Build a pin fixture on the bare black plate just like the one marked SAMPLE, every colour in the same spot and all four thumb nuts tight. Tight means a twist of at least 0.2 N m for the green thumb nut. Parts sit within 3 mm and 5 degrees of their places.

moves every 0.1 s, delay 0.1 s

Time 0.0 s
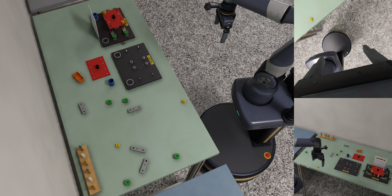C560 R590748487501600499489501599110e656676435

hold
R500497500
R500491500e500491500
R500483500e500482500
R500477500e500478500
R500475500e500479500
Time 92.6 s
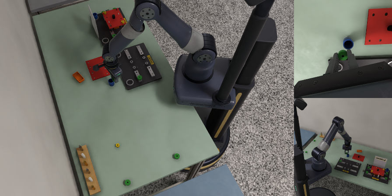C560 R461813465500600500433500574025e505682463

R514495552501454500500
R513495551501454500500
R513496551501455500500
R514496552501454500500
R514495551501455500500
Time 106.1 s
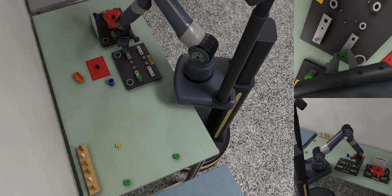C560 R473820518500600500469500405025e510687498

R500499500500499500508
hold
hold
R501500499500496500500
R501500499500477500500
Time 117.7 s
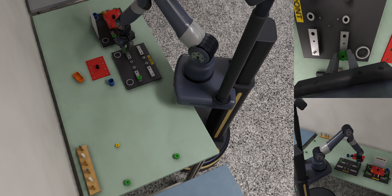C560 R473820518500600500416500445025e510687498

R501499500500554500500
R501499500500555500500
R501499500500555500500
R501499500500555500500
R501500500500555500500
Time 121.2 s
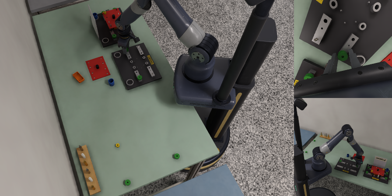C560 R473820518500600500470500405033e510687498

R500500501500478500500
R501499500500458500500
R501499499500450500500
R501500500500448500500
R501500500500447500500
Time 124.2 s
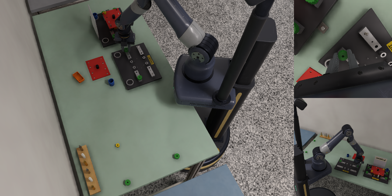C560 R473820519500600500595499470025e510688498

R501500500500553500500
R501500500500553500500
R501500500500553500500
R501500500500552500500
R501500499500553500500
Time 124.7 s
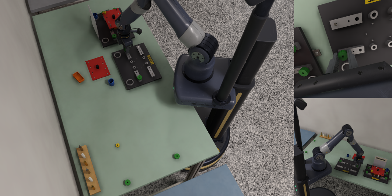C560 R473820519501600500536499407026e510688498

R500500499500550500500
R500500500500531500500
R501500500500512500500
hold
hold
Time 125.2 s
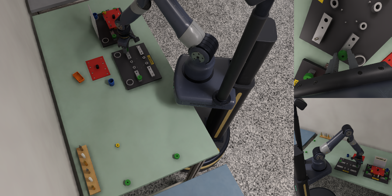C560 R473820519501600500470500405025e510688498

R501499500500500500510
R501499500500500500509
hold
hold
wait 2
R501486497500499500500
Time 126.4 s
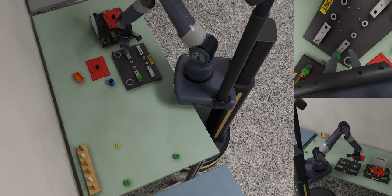C560 R476811506501600500493500400034e516677487

R513501450500473500500
R513502450500474500500
R513502451500474500500
R514502451499473500500
R514501450499473500500
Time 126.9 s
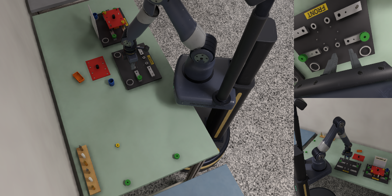C560 R483811481500600501538501407034e516674474

R513501450500474500503
R513501450500474500500
R513502451499474500500
R513502450499473500500
R513501450499473500500
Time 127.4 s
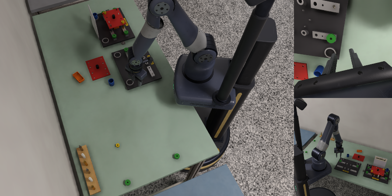C560 R492812451500600501581501442037e518672453

R513501450499474500500
R514502450499474500500
R515502450499473500500
R517501451499472500500
R518501452499472499500
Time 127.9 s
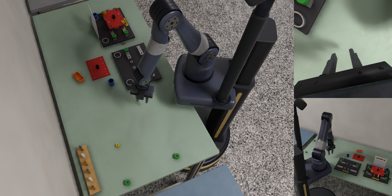C560 R499813427499600501599501484037e522673438

R519502452499472499500
R520502453499472500500
R522501454500472500503
R524501454500471500500
R525501454499471500500
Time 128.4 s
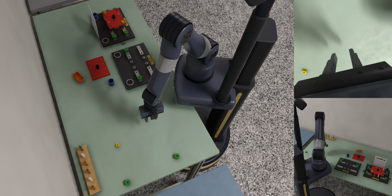C560 R511814401499600501593500538039e531675422

R527501456499471499500
R528502457499471499500
R529502458500471500500
R530501458500470500500
R531502459500471499500
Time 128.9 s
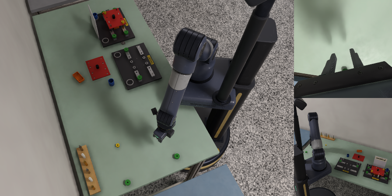C560 R528815375499600501553500585040e545680406

R528503463499473499500
R523508469499477500500
R517512478499484500500
R509509488500491499500
hold
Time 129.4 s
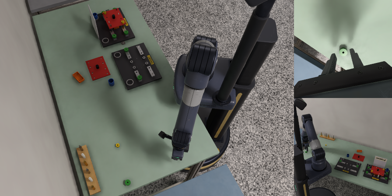C560 R541819359499600500515500599040e551685398

R500499501499500500500
hold
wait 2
R500500501
hold
R499500502
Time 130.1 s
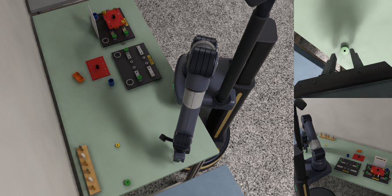C560 R541820358500600500513500599040e552686397

hold
hold
hold
R501508503500500499500
R501515505500500499493
R501516504
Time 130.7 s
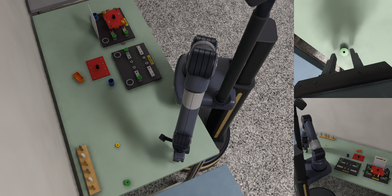C560 R541823359501600500513500599039e550688396

R500512501
R500507501
hold
hold
R500499501500500500486
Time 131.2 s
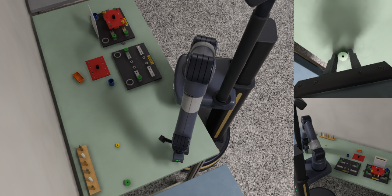C560 R541827359501600500513500599033e550690394

hold
hold
hold
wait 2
R494489509499493500500
R487479518500484500500
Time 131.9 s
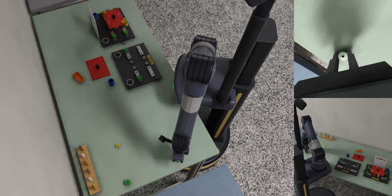C560 R541827359501600500513500599025e550690394

R478480529500473500500
R472488538500465500500
R469493543501462501500
R469494544501461501500
R471495544501460501500
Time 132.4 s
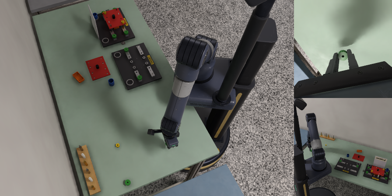C560 R529819375501600500461501592025e542681406

R473496546501461501500
R476496547500462501500
R479495549500462501500
R483495550501463501500
R486496552501463501500
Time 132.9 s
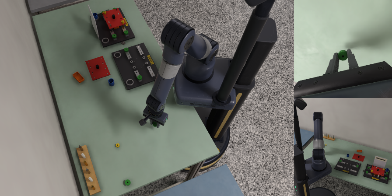C560 R513816403501600500407501536025e529675423

R489496552501465501500
R492496553501466501500
R496496554501467501500
R499497554501468501500
R503497554501470501500
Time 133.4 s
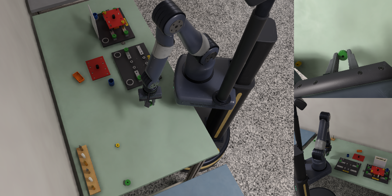C560 R508814428500600500402500478025e523672438

R505497554501471500500
R507497554501472500500
R507497553501473500500
R507497553501473501500
R507499551501474500500
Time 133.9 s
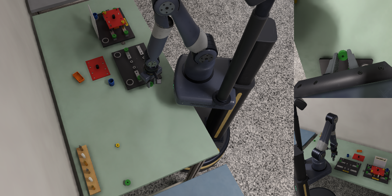C560 R510813457500600499428499431025e521670459

R506505542501479500500
R504510532501484500500
R502508518501491500500
hold
hold
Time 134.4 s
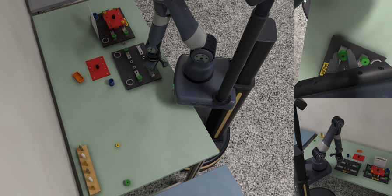C560 R512815477500600499456499410025e519672476

hold
hold
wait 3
R500501500
R500502500500500499500
R501504501
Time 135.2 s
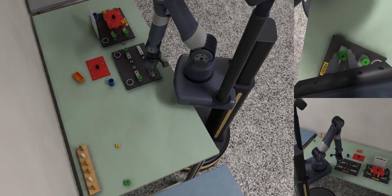C560 R512816477500600500456500410025e519672476

R501506501
R501507500
R500506500
R500503500
hold
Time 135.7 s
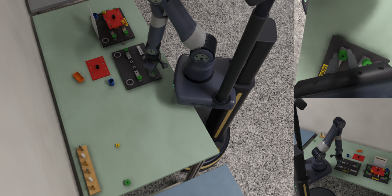C560 R512819477501600500456500410025e515675477

hold
R500500500500523500500
R500500500500546500500
R500500500500554501500
R501500500500555500500
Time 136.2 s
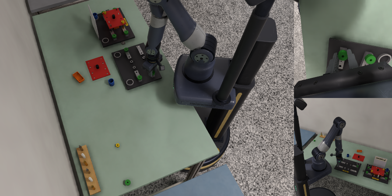C560 R512819477501600500428501430025e515675477

R501500500500555500500
R501500500500555500500
R500500500500555500500
R500500500500556500500
R500500500500555500500
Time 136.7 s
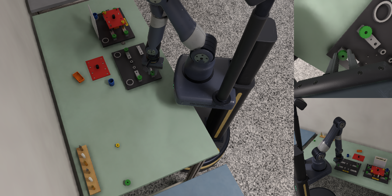C560 R512819477501600500404501527025e515675476

R500500500499555500500
R500500500499555501500
R500500500500555500500
R500500500500555500500
R500500500500555500500
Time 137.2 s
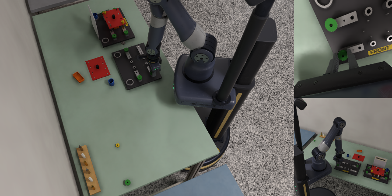C560 R512819477501600500475501597025e515675477

R500500500500555500500
R500500500500555500500
R500500500500555500500
R500500500500556500500
R500500500500554500500
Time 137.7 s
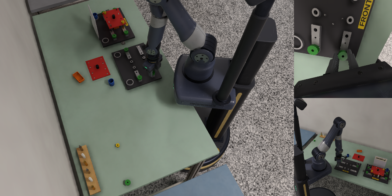C560 R512819477501600500571499570025e515675476

R500500500500554500500
R500500500500555500500
R500500500500555500500
R500500500500554500500
R500500500500555500500
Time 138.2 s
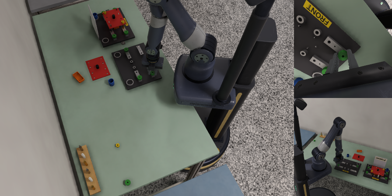C560 R512819477501600500593499464025e515675477

R500500500500555500500
R500500500500555500500
R500500500500555500500
R500500500500551500500
R500500500500532500500
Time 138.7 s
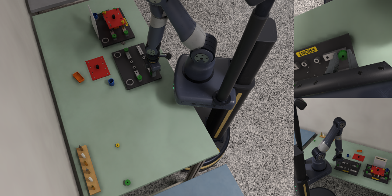C560 R512819477501600500526500403025e515675477

R500500500500511500500
hold
hold
R500500500500500500510
R500500500500500500508
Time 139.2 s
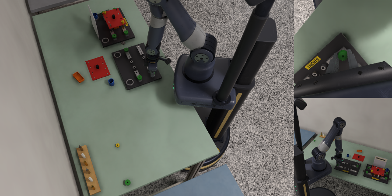C560 R512819477501600500498500400025e515675477

hold
hold
R501500500500496500500
R501500500500477500500
R501499501500457500500
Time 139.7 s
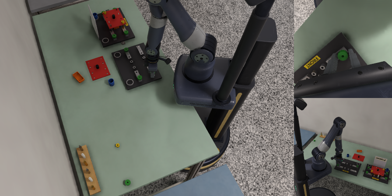C560 R512819477501600500505500400033e515676476

R501499501500447500500
R501500500500445500500
R500500500500444500500
R500500500500445500500
R501500500500445500500
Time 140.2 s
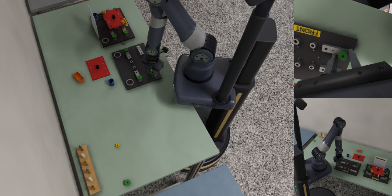C560 R512819477501600500587499451033e515675476

R501500500500446500500
R500499500500445500500
R500499500500446500500
R501500500500445500500
R501500501500444500500
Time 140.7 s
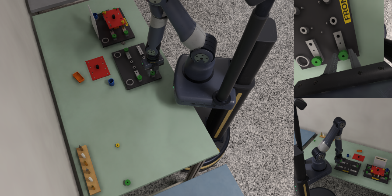C560 R512819476500600500587500550033e515675476

R501500501500445500500
R500500500500445500500
R500500500500445500500
R500499500500444500500
R501499500500445500500
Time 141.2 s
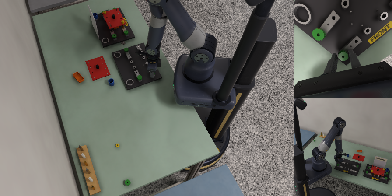C560 R512819477500600499500501600033e515676477

R501500500501446500500
R501500500501445500500
R500500500500445500500
R500499501500445500500
R501500501500445500500
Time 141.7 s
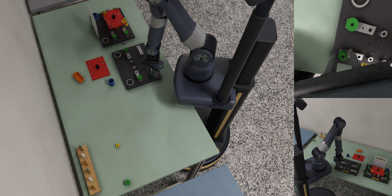C560 R512819476500600500414501551033e515675477

R501500500500445500500
R500500500500445500500
R500499500500445500500
R501499500500445500500
R501500500500445500500
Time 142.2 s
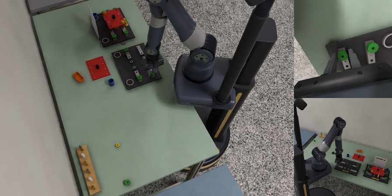C560 R512819476501600499419501442033e515675477

R500500500500449501500
R500500500500468501500
hold
hold
R501499501500500500487
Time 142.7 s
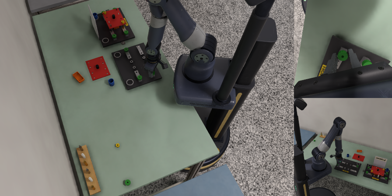C560 R512819476500600500456500410033e515676477

hold
R500500500
hold
R500500500500504500500
R500500500500523500494
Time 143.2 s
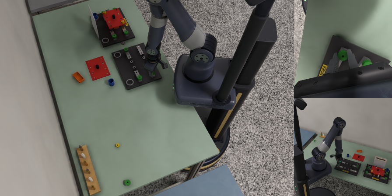C560 R512819477501600500455500410026e515675477

R500500500500544500500
R500500500500554500500
R500500500500555500500
R500500500500555500500
R500500500500556500500
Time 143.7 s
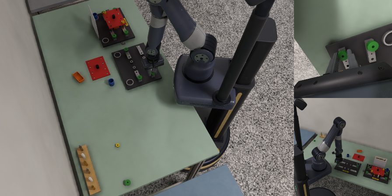C560 R512819477501600500403501475025e515675477

R500500500500555500500
R500500500499555500500
R500500500499556500500
R500500500500556500500
R500500500500555500500
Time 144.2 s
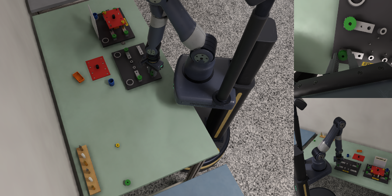C560 R512819477501600500438500579025e515675477

R500500500500555500500
R500500500500555500500
R500500500500554500500
R500500500500554500500
R500500500500555501500
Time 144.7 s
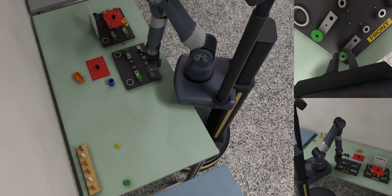C560 R512819477501600500526500597025e515675476

R500500500500556501500
R500500500500556500500
R500500500499554500500
R500500500500554501500
R500500500500556500500
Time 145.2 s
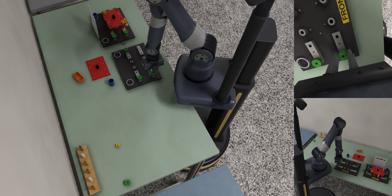C560 R512819477501600500597499525025e515676477

R500500500500555500500
R500500500500555501500
R500500500500554501500
R500500500500555500500
R500500500500555500500
